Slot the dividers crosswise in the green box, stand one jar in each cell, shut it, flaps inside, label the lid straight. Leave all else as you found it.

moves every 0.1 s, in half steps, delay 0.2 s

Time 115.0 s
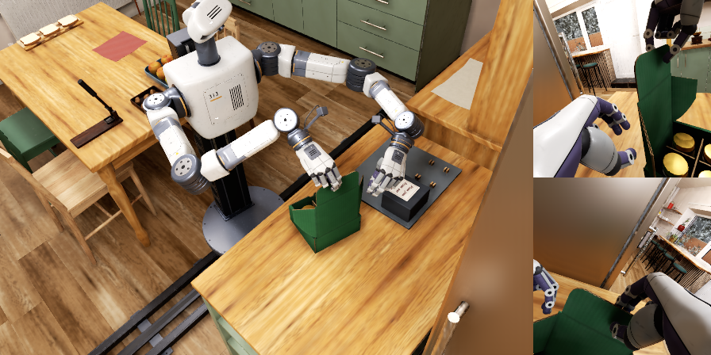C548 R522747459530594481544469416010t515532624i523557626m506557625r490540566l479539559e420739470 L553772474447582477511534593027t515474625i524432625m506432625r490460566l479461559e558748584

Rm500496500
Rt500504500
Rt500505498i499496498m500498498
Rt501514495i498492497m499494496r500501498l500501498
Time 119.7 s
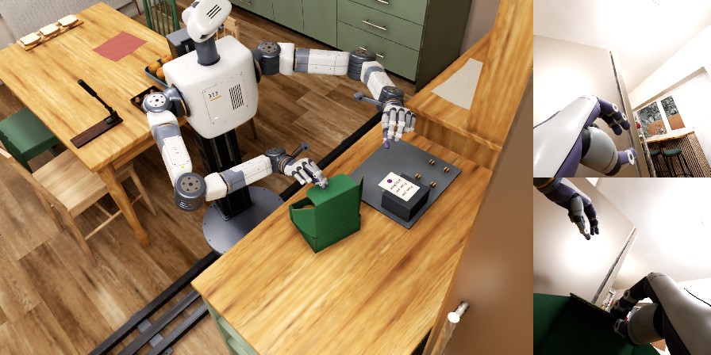C548 R515763472560529426513405473000t514538624i524551626m508554626r489543556l478541551e414759470 L562717469479530407477591535027t515474625i524432625m506432625r490460566l479461559e561748598

L511514539529472504500e502502530
L494534541538482501500e501504529
L480542541540492496500e501500529
L469546542541498493500e501496529
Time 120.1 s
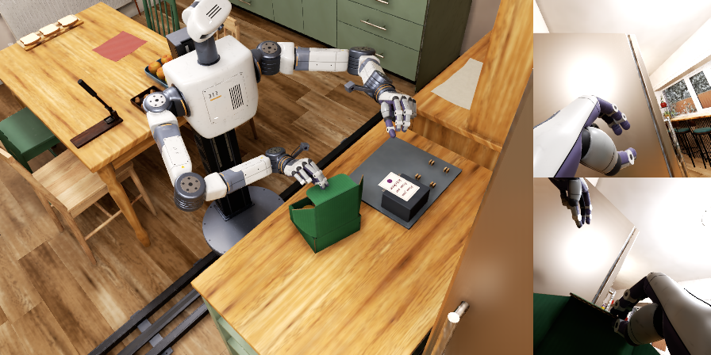C548 R515763472560529426513405473000t514538624i524551626m508554626r489543556l478541551e414759470 L567716477499544410466584541027t515474625i524432625m506432625r490460566l479461559e562748605

Rt504523490m496482490 L465548542539502494500e500496522
L465542537535506494500e500496518
L467536532530508492500e500498518
L477528525523508493500e500498513
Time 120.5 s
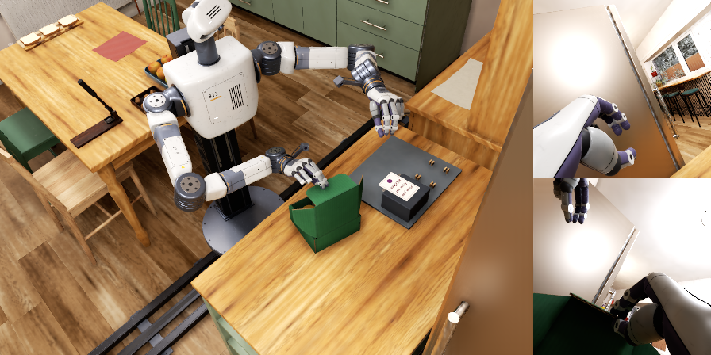C548 R515763472560529426513405473000t514538624i524551626m508554626r489543556l478541551e414759470 L560726486503566425468571562027t515474625i524432625m506432625r490460566l479461559e562748611

L486518516514506497500
hold
L500504500502502499500
Rt505523490m496481489
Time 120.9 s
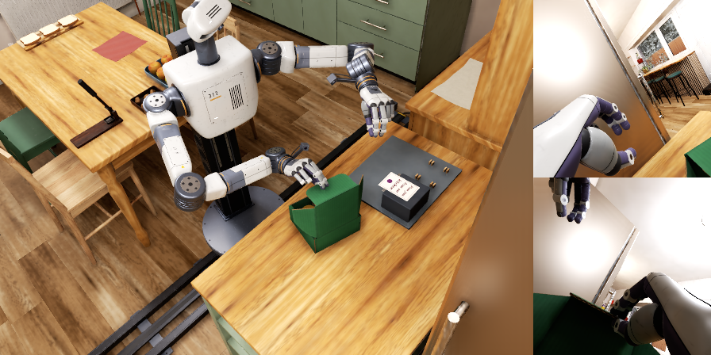C548 R515763472560529426513405473000t515538624i524551626m508554626r489543556l478541551e414759470 L555731492502576435474563573027t515474625i524432625m506432625r490460566l479461559e562748614

hold
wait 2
L503502496
L504504494
hold
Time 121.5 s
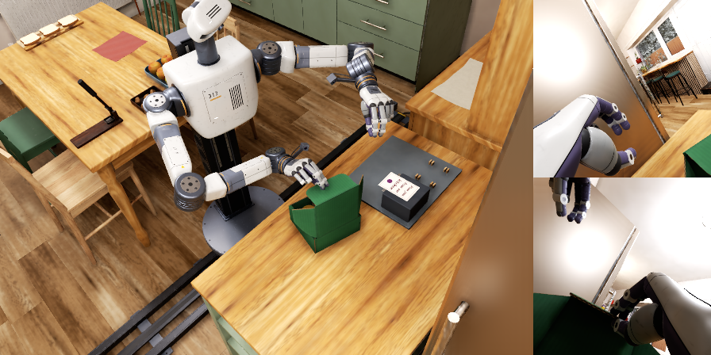C548 R515763472560529426514405473000t515538624i524551626m507554626r489543556l478541551e414759470 L555731492502576435475563573027t515474625i524432625m506432625r490460566l479461559e562748614

hold
hold
hold
hold
Rt506523490
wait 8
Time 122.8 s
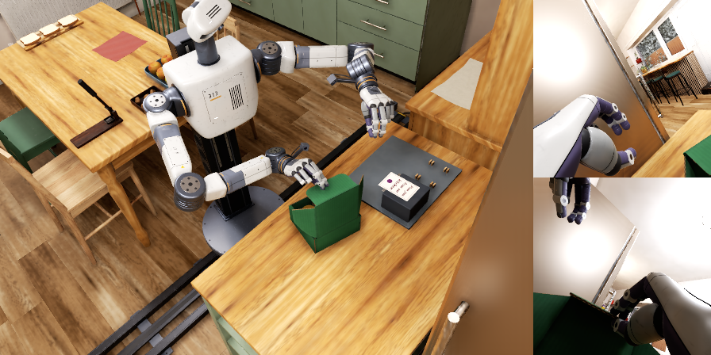C548 R515763472560529426514405473000t515538624i524551626m507554626r489543556l478541551e414759470 L555731491502576435475563573027t515474625i524432625m506432625r490460566l479461559e562748613

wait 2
R505520491508504507500t504514495i498493497m498488493 L523528469505510506500t500509500i500491500m500491500
R501522493509504509500t501502499i500499499m500498499 L542552441512522512500t500512500i500489500m500489500
R492506511t500498500i500502500m500502500 L554568424515528517500
R481476529t500497500i500503500m500503500 L550568426514528515500
R481432525507498505500t500494500i500509500m500508499r500499501l500499501e495464489 L538568437514528515500
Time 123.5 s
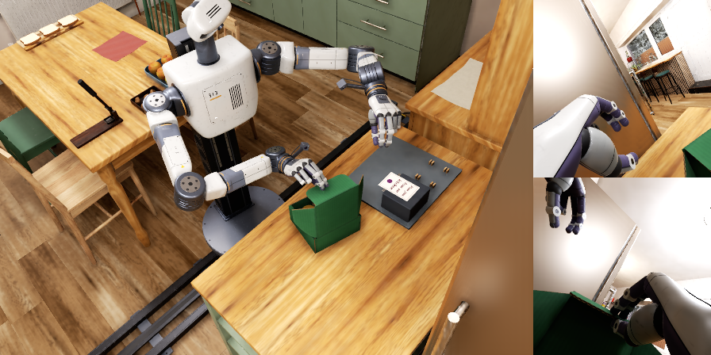C548 R515765472559532426515405471004t515536624i525553626m507556627r489543556l478541551e414759470 L560738485492579439479558579045t515483625i524423625m506423625r490460566l479461559e562749609

R487400500512494505500t500481500i501522499m500518499r500500503l501498503e481440480 L521564452513530513500
R487386478518486509500t500480500i499522499m500518499r500499504l501498505e455426471 L504566467514530515500
R485390465522478514500t500486500i499518499m499516500e435428472 L487568478514530515500
R484392459526474516500i498508500m499508500r501497504e422426474 L472568489514528515500
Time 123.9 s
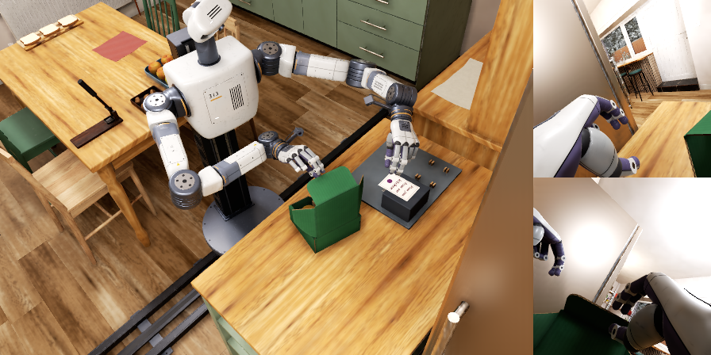C548 R512750475559539429520408466028t515524624i525568626m507568626r490542558l478540553e412753468 L566752473471583452490548587050t515486625i524421625m506421625r490460566l479461559e560753593

R482390460528474515500i499502500r500498504l500500502e424422482 L459566498513528513500e488512481
R484392463527474514500t500499500r500499505e428422489 L453568508514528515500e484528472
R484396463527474514500l500500502e436426496 L455562509513528513500e480530469
R485414461527472514500e440438501 L469542504509518509500
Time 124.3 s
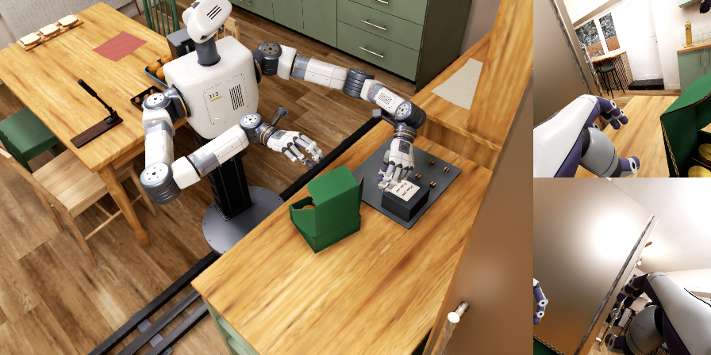C548 R509726467565558452538419454050t515514624i523579625m506579625r490540564l478539557e395734463 L558767472452582470506537593050t515486625i524421625m506421625r490460566l479461559e556758582

R484442459527472514500l501500502e448454503 L487516502
R484484459527474514500e456482502
R486526462527474514500 L501500502
R489570459527474514500
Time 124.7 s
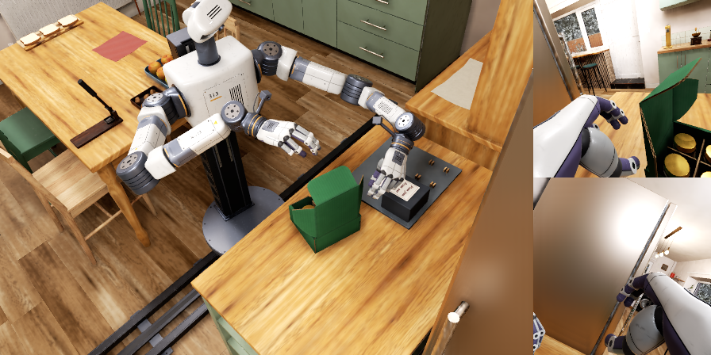C548 R506714461566570473552431450050t515514624i523579625m506580625r490540566l479539559e386725463 L553773473447581477512534593050t515486625i524421625m506421625r490460566l479461559e554761580

R489596459525474514500
R489612459526474516500
R488612461525476514500
R488610461525476514500
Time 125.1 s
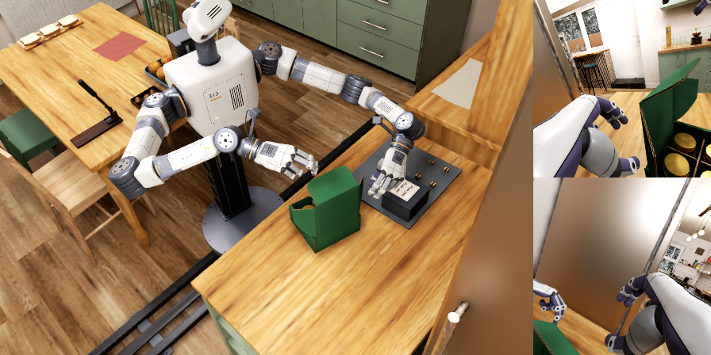C548 R503729454561579498568446450050t515514624i523579625m506580625r490540566l479539559e379729462 L553773473447582477512534593050t515486625i524421625m506421625r490460566l479461559e554761580

R489614463525476514500e499548498
R490612467521478512500e511552499
R494612474518482509500e510556502
R496612487512488505500
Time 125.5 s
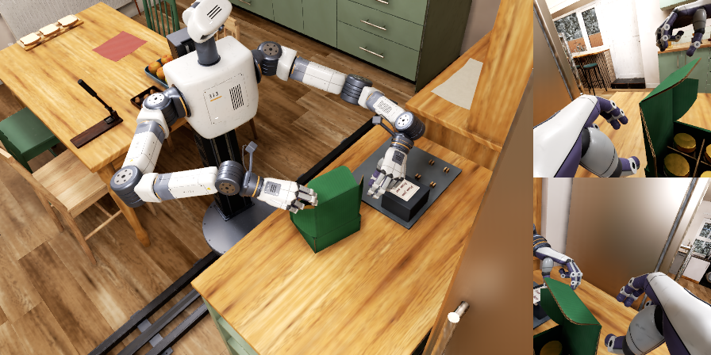C548 R500751447552583522580462454050t515514624i523579625m506580625r490540566l479539559e377738462 L553773473447582477512534593050t515486625i524421625m506421625r490460566l479461559e554761580

R497610495
R499568498
R500526500
hold
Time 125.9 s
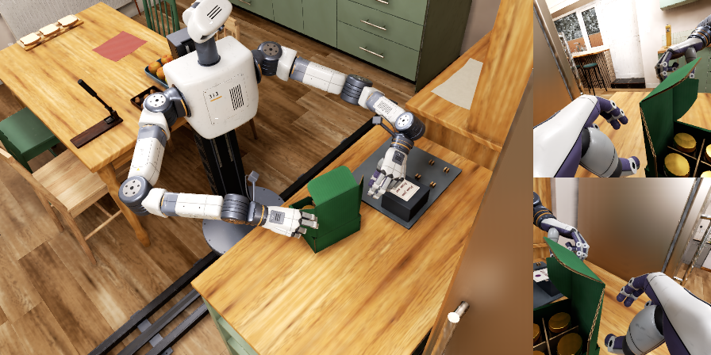C548 R500773444547583531585468458050t515514624i523579625m506580625r490540566l479539559e378750463 L553773473447582477512534593050t515486625i524421625m506421625r490460566l479461559e554761580

hold
hold
hold
L498500501
hold
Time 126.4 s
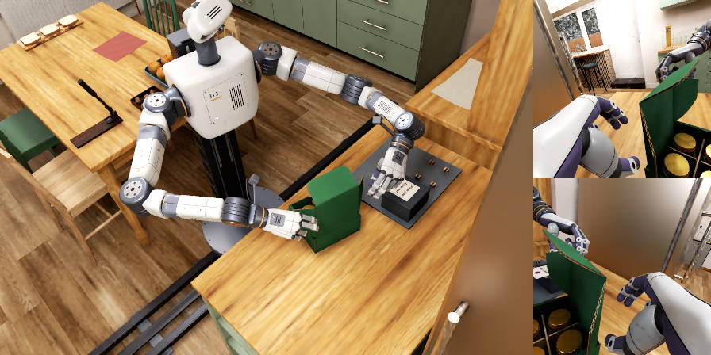C548 R500774444547583531585468458050t515514624i523579625m506580625r490540566l479539559e378752463 L553773473447582477512534593050t515486625i524421625m506421625r490460566l479461559e554761580

hold
hold
R503502528 L473502513
R506504553 L447504524
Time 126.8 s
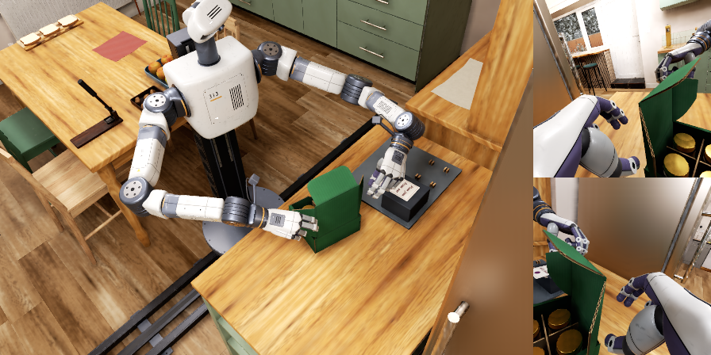C548 R499774444547583531585468458050t515514624i523579625m506580625r490540566l479539559e378752463 L553772473447582477512534593050t515486625i524421625m506421625r490460566l479461559e554761580

R514504560500498500500 L437506522
R523504547 L445504507
R531506536 L454506492t500499500
R532508524e528490497 L462506485
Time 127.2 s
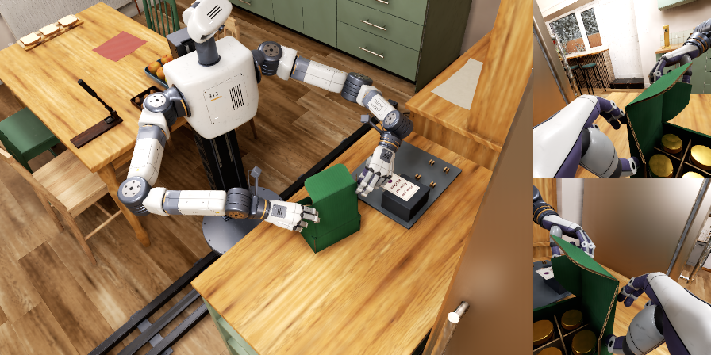C548 R501775454547583531585468458050t515514624i523579625m506580625r490540566l479539559e377751463 L544773477447582477512534593051t515486625i524421625m506421625r490460566l479461559e555764586

R530504516t501501500e526492498 L470504484
R521504512t501502500 L477504489
R509510518494502496500t501503500 L479510503495500498500t501497500
R493518526488502495500t501504500 L479518521488500495500
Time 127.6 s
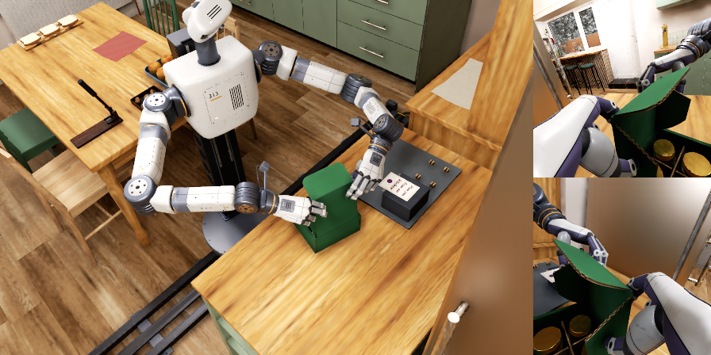C548 R508776459547583531585468458052t514512624i523579625m506580625r490540566l479539559e383750463 L536774474447582477512534593052t514488625i524420625m506421625r490460566l479461559e555765585

R478530537482500491500 L478530537482500491500t501496499
R475536544479500488500t501504500 L480538546479500488500e504528572
R473546540479500488500 L483544546479500488500t502497500
R475548535479500488500t502502500 L487548542477500489500i500501500
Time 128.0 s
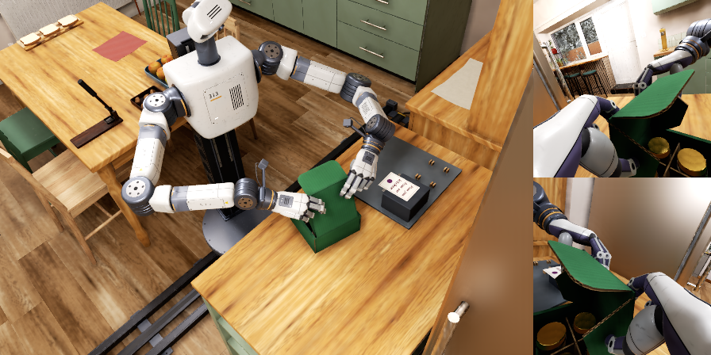C548 R505780464550583523583460461050t514514624i523580625m506580625r490540566l479539559e379750463 L533778479451582470513541590051t514486624i524420625m506421625r490460566l479461559e555768592

R476552528479500488500 L493552535477500489500
R479550521479500488500i500498501 L496548529479500490500
R486534512 L497530517488500493500
R494518505495500498500t503500501 L498514505
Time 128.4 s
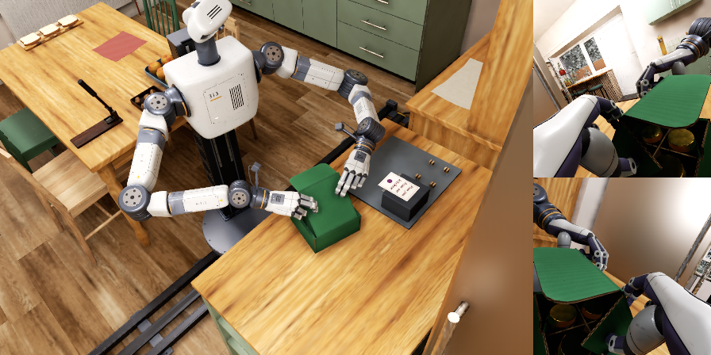C548 R501789470557581511579448468049t514516624i524581625m506580625r490540566l479539559e372762466 L531788487458580457517554583050t515485624i524420625m506421625r490460566l479461559e554775606

Ri500496500
Ri500495500
R500502500500500500500i500495499
Rt502500500i499494499 Lt502498500
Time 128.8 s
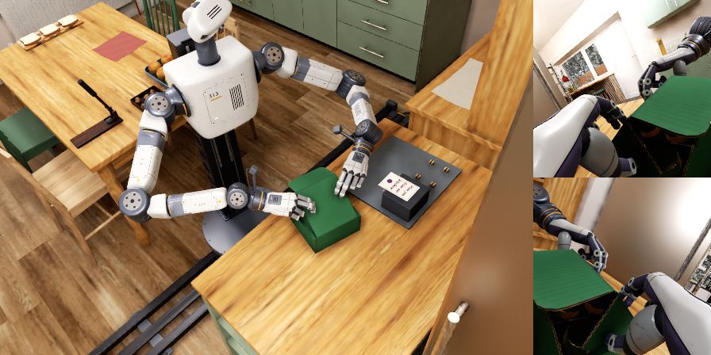C548 R499792471559580507578445471050t515515625i524582626m506580625r490540566l479539559e369768468 L531790488459579454519556580050t515485624i524421625m506421625r490460566l479461559e553778609

hold
R494498492t503500499
R482488478
R479460475501502502500i500495500
R487418487501504502500t498499500 Lt501499500
R501390511501508506500i500502500e511438481
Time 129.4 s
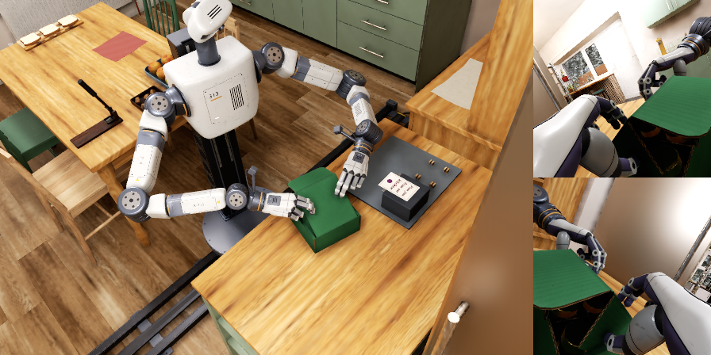C548 R498791469559580507578445471049t517515624i524578625m506580625r490540566l479539559e368766468 L531790488459579454518556580050t516485624i524421625m506421625r490460566l479461559e553778609

R510384529504516513500i500504500
R515388544506524521500
R517396547508530525500
R518418549506532526500
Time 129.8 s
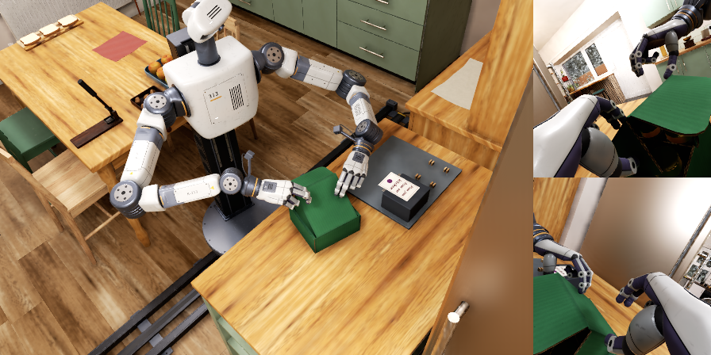C548 R497772470556583505579449465049t515514624i524577625m506580625r490540566l479539559e369755465 L531790488459579454519556581049t516485624i524421625m506421625r490460566l479461559e553778609

R518454549506534526500e595440493 Lt500500499
R518502549508532525500e593454503
R518544549509532527500
R518572549509532527500 L500500500
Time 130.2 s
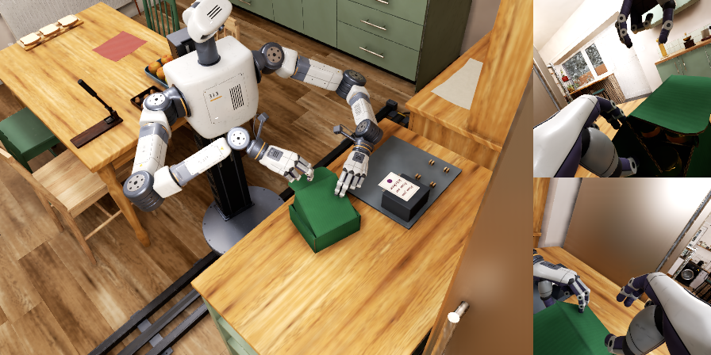C548 R500756479541591499576465446050t515514624i524579625m506580625r490540566l479539559e386743462 L531790488459579454519556580049t515485624i524421625m506421625r490460566l479461559e553778609

R518590549507532528500 Lt500500501
R516582537505524520500
R509570518503512510500
R503556496e504522503
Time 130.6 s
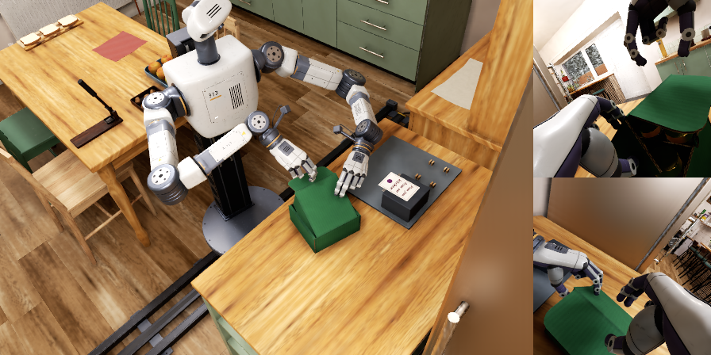C548 R503768489524597497567482428050t515514624i524579625m506580625r490540566l479539559e405742465 L531790488459579454518556580050t515485624i524420625m506421625r490460566l479461559e553777609

R503542487
R506534481 L509494500
R512530479 L528484502
R514526473m500499500 L540476509496494497500
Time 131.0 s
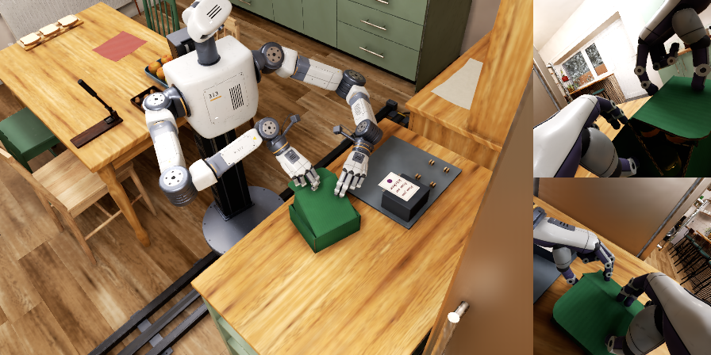C548 R504780491519598497564485424051t515514624i524579625m506580625r490540566l479539559e409746466 L531790488459579454519556581050t515486625i524421625m506421625r490460566l479461559e553778609

R515518472 L537470517490480494500
R514510473498500501500t499503500 L530466525487468491500
R513502476497500499500t499507500i500498500m500499500 L525466528487466491500
R508504485494500496500t500511499i500496500m500497499r500500498l500500499 L524468526488466490500
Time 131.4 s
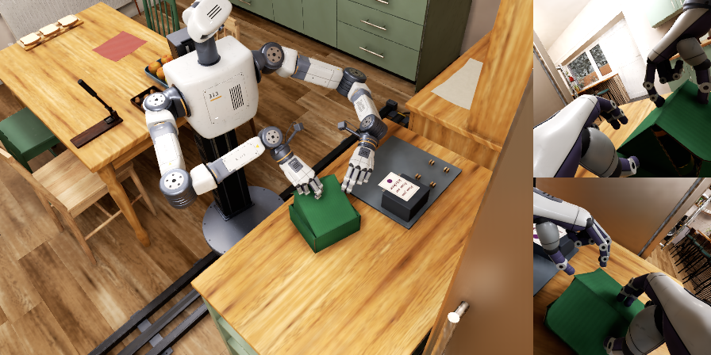C548 R507785486519598498564486424054t516510624i524579625m506580625r490540566l479539559e408749466 L537786490464578450515558580050t515486625i524421625m506421625r490460566l479461559e554776613

R502512495488500493500r500500497l500500497 L521472521489470492500
R497520504485500492500 L519472520488472493500
R497526508482500491500t500506500r500500497 L519480520488472493500
R495528509482502491500t499504500i499500500r500500497l501501498e498514501 L521484521487470491500
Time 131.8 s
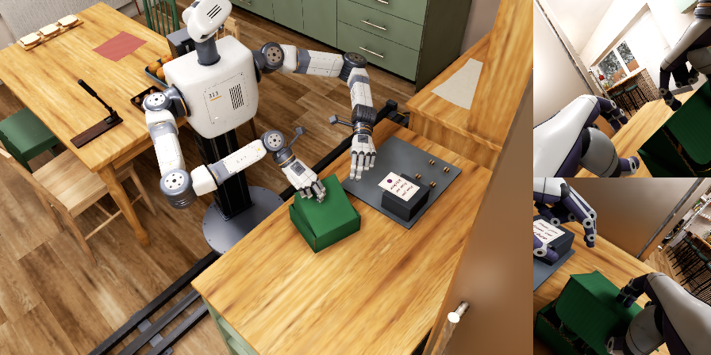C548 R508786483521598493564481425048t516514624i524577625m506577625r490540565l479539558e408750466 L543779494482575437501565576050t515486625i524421625m506421625r490460566l479461559e556767624

R496530511479500490500t499502500i500501500m500501500 L526492521487466491500
R495530509479500490500t500501500m500501501r500501498l500501499 L529498523487464491500
R497522508485500492500t500501500i500501500r500501500 L529508523487464491500
R499510503t500501500i500501500m500501500r500501501l500500501 L529518522488464488500
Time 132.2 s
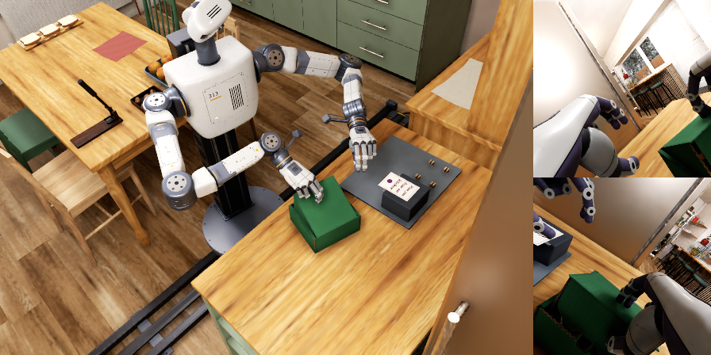C548 R507790485527594481562468428048t515514624i523577625m506577624r490540561l479540555e408753467 L547775499500569428490572569050t515486625i524421625m506421625r490460566l479461559e551776630

R500504500t500501500i500501500m500501500r500500502l501499502 L527534522488464488500
Rr500500502 L527546522486464489500
Rt500501500l500499502 L527556522486464489500
Rr500500501 L526562521488464488500
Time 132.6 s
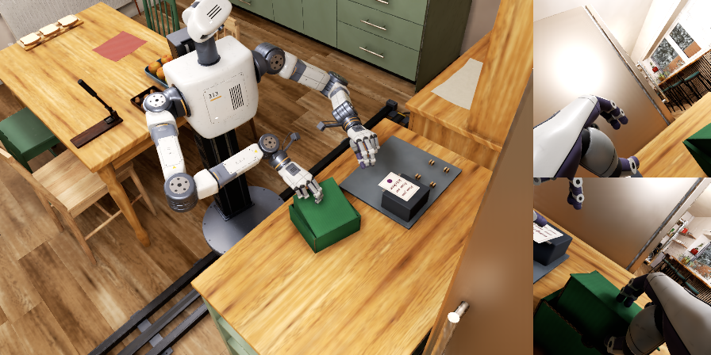C548 R507793486531592475560461431050t516513624i524578625m506579625r490541562l479540556e408755467 L554778503523562425479579558050t515486625i524421625m506421625r490460566l479461559e535796631

Rt500502500i500499500m500499500 L525566519488464490500
Rl501501500 L525568519487464491500
Rt499503500r500500499l501501499 L526566521486464489500
L525564519488466490500
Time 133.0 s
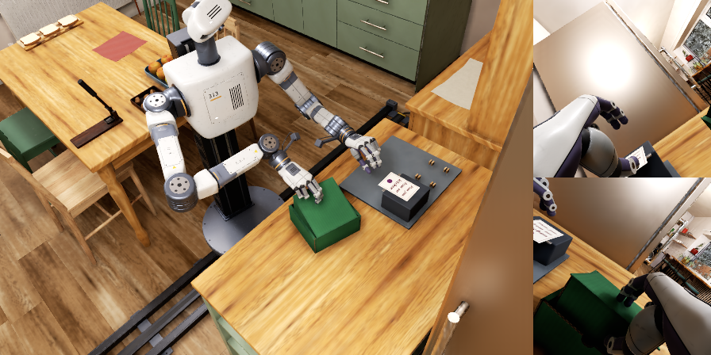C548 R507793486530592475560461431051t516513624i524579625m506579625r490541564l478539558e408755467 L560791509548551429471586542050t515486625i524421625m506421625r490460566l479461559e499819624

L514544511492478493500
L505520502496490497500
hold
L502500499
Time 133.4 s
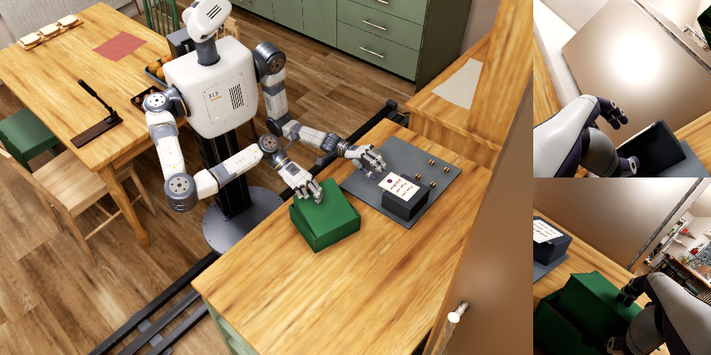C548 R507793486531592475560461431051t516513624i524578625m506579625r490541563l479540557e408755467 L565801512563543436470590530050t515486625i524421625m506421625r490460566l479461559e478823613

hold
Rt500501500 L504500496t500489500i500511500m500511500
Rt500501500i500499500m500499500 L512500488t500488500i500512500m500512500
R499506498503500501500t500498500i500502500m500502500 L521500479t500498500i500502500m500502500
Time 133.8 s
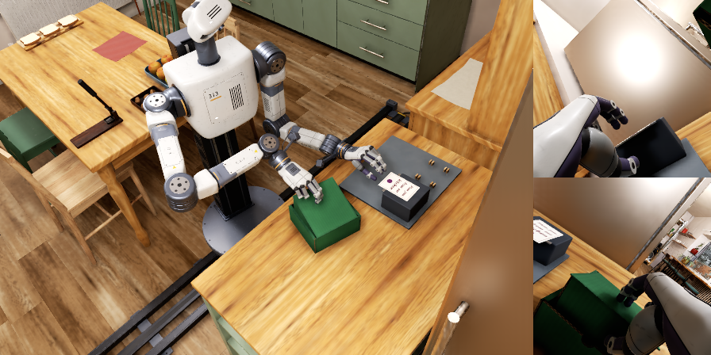C548 R507793486531592475560461431051t516513624i524578625m506579625r490541563l479540557e408755467 L565801513564542436469591529049t515485625i524421625m506421625r490460566l479461559e476823611

R499512498505498502500t500496500i500505500m500505500 L531500469t501492498i499504499m500503499r500500499l500500499
R503514505510498506500t500491500i500511500m500510500r500500501l500500501 L533500468t500499500i500502500r499500500l500500501
R515512517519498511500t499491500i500511500m500510500r500500502 L521500479t501489498i499508499m500507499r500500499l500499499
R520512526525498514500t499492500i500509500m500507500l500500502 Lt501485496i499509498m500509498r500500497l501500498
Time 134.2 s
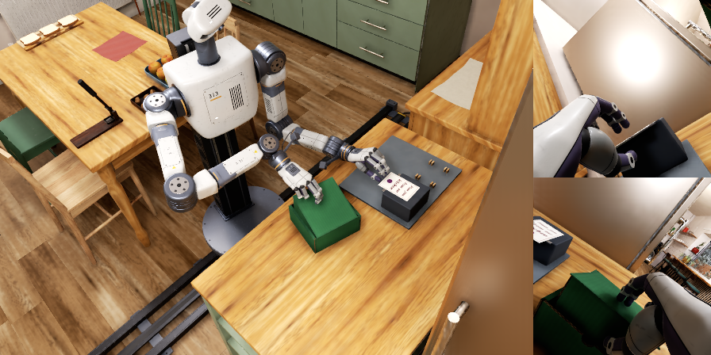C548 R507793486530592476561462430056t516510624i524581625m506582625r490541563l479540557e408756467 L569801509564542436469591529034t515477624i524429625m506428625r490460566l479461559e480823608

R513510522525500514500t499499500i500505500m500504500r500500502 Lt500500501i500501500m500501501r500500501l501500500
R503510514519500511500t500502500e507496501 Lt500500501i501500500m500500501r500500501l500500501
R498508505512500505500i500498500m500498500l500499501 Lt499509502i501496501m500496501r500500502
Ri500496500m501496500
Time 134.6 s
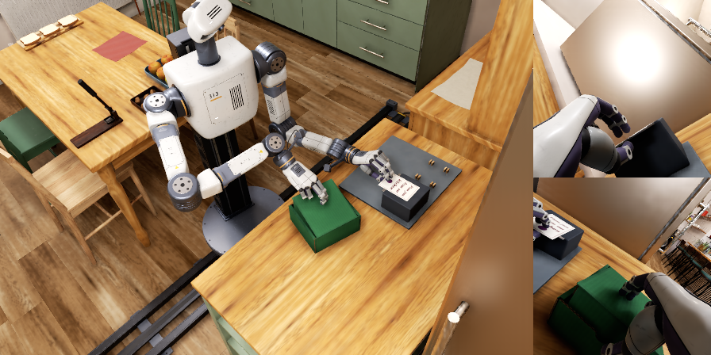C548 R509796490523597490564477426077t515501624i524593625m506594625r490541565l479540558e411756468 L571801506564543436469590530012t516465622i523438624m506437624r490460564l479461558e482823605

Rm501494501 Li500498501
Rm501493501
Rm500492501 Lt500496500i500504500m500504500
Rm500492500 Li500506500
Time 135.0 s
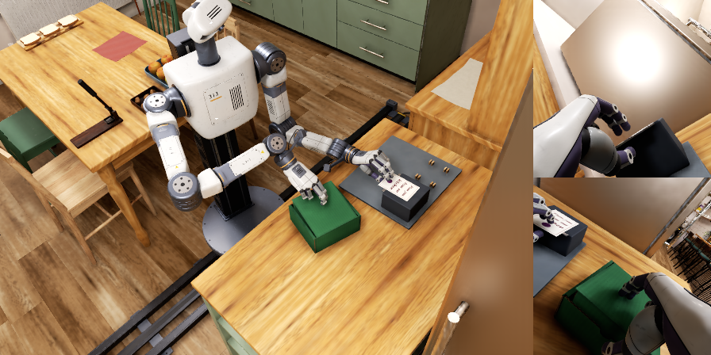C548 R509796491520598494564482425073t515504624i524590625m506595625r490541566l478539559e411755468 L571801506564543436469590530025t515473624i524434625m506433625r490460566l478461559e482823605

Rm500492500
Lt500497500i500505500m500504500
Rm499494500 Lt500497501i500506500m500504501
Lm500504501
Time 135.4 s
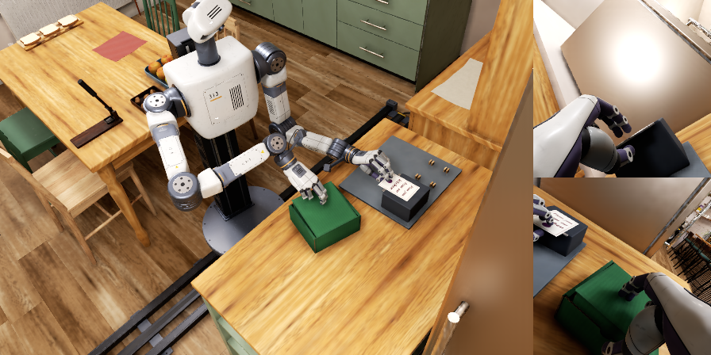C548 R509796491520598494564482425071t515504624i524590625m507591625r490541566l478539559e411755468 L571801506564543436469590530017t515469624i524438626m506437625r490460566l478461559e482823605

Lt500496500i500506500m500505500
Lt500494500i500506500m500506500
Lt500494500m500506500
Lt500495500i500501499m500505500
